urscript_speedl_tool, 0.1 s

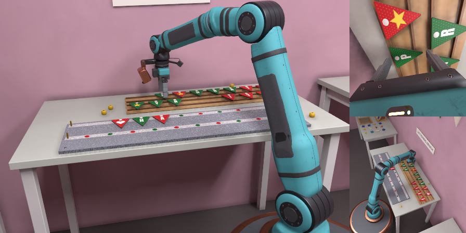R -68 461 1443, 0 100 0, 23 0 -97, 93. Camera 499, -1 38 93, 100 3 0

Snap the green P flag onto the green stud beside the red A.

speedl(in_tool([-0.002, 0.000, 0.007, 0.00, 0.00, 0.00]), a=5)
rq_move(40)
